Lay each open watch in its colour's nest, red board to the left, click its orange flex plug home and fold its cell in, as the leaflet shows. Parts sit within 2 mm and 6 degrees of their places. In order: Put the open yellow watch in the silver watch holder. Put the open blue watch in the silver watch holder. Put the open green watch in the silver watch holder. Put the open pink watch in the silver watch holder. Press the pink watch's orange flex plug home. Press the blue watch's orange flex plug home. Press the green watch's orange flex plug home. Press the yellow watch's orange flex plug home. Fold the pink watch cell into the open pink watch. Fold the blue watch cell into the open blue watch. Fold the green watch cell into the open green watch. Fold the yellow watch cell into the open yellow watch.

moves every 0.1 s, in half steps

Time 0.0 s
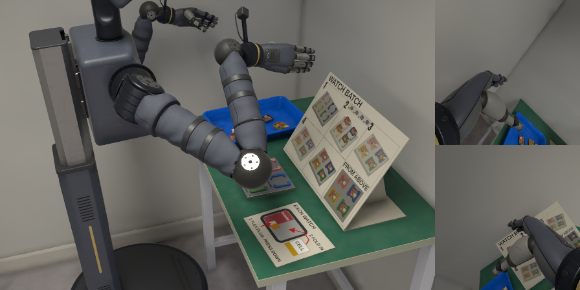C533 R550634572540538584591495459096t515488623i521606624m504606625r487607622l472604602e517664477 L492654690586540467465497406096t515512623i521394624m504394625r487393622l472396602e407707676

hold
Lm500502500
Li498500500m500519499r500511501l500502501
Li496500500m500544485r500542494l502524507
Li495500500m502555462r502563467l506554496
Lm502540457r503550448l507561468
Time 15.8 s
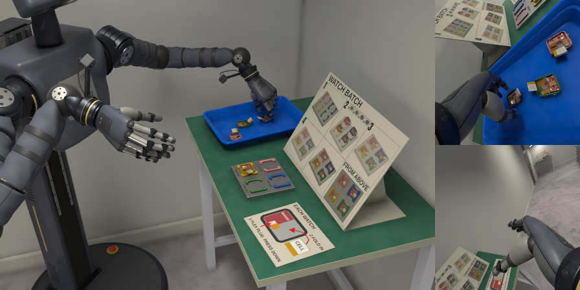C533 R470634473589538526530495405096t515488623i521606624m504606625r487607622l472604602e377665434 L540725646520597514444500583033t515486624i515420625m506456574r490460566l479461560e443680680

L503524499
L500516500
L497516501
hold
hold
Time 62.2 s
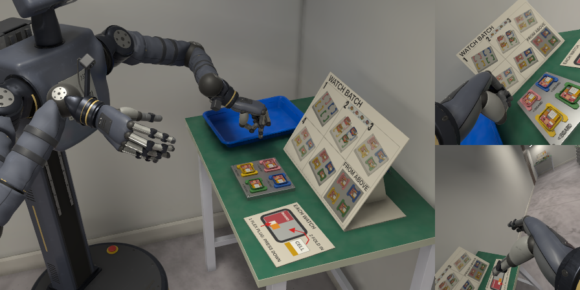C533 R470634473589538526530495405096t515488623i521606624m504606625r487607622l472604602e377665434 L530705578526596492404526507000t521456580i518453624m506457574r490460566l478462560e476672663

L500500500
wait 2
Lt500500502i499497501
Lt499502518i498483504m499499511r500501505l500500501
Lt497519538i500465504m499490532r499499525l501503514
Lt495542540i502455500m498462547r498473550l498489539
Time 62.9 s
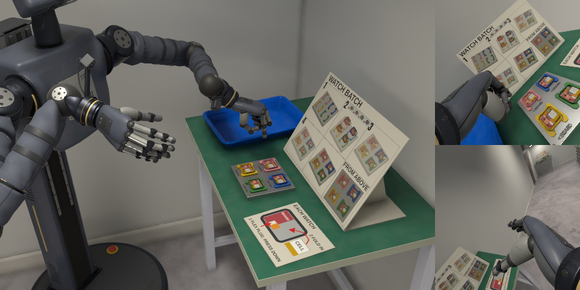C533 R470634473589538526530495405096t515488623i521606624m504606625r487607622l472604602e377665434 L530705578526596492404526507000t520459600i516435628m505456589r490462575l479463564e476672663

Lt495552523i503463497m499441536r498445549l493457546
Li502477496m499449517r499437526l493437527
Li503485496r500465506l496448503
Lt500507498m500491499r500483498l501477495
Lt500503499r500493498l501492496
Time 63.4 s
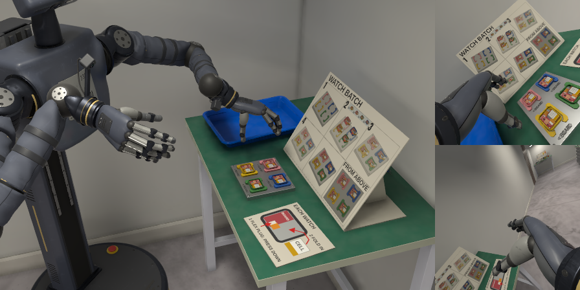C533 R470634473589538526530495405096t515488623i521606624m504606625r487607622l472604602e377665434 L530705578526596492404526507096t515510623i521398625m504395626r488398623l472400605e476672663

Ll500495497
hold
Ll499496498
hold
hold
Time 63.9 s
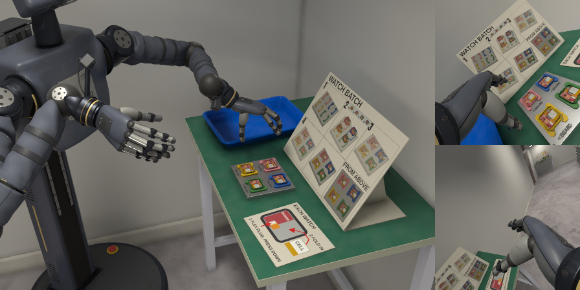C533 R470634473589538526530495405096t515488623i521606624m504606625r487607622l472604602e377665434 L530705578526596492404526507096t515512623i521397625m504394625r488393621l472396603e476672663

hold
hold
hold
hold
hold
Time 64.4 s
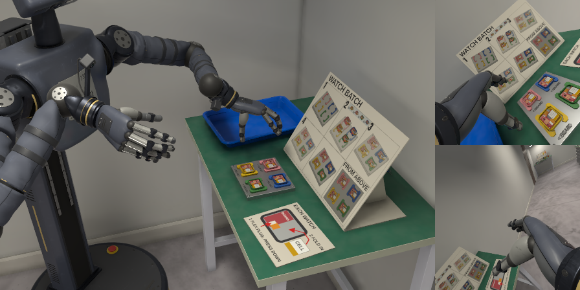C533 R470634473589538526530495405096t515488623i521606624m504606625r487607622l472604602e377665434 L530705578526596492404526507096t515512623i521397625m504394625r488393621l472396602e476672663

hold
hold
hold
hold
hold
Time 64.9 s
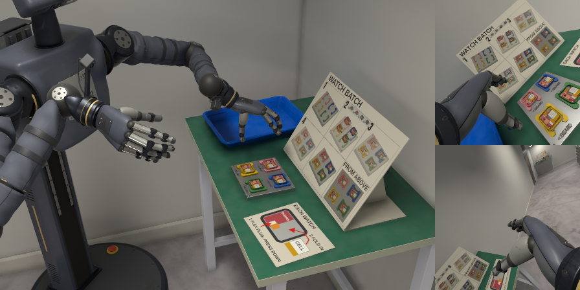C533 R470634473589538526530495405096t515488623i521606624m504606625r487607622l472604602e377665434 L530705578526596492404526507096t515512623i521397625m504394625r488393621l472396602e476672663

done
